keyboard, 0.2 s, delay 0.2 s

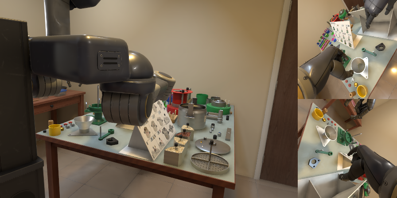R -188 204 1062, 33 91 24, -61 1 79, 50, tips 15 2 124, 15 91 125, 6 43 75, -10 40 66, -21 39 59. L -408 181 1138, 0 100 0, -77 0 -64, 24, tips 15 -19 124, 15 -74 125, 6 -43 75, -10 -40 66, -21 -39 59. Base. Camera 493, 1 21 98, 100 -4 0

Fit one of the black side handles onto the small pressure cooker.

R> f45 w1 x1
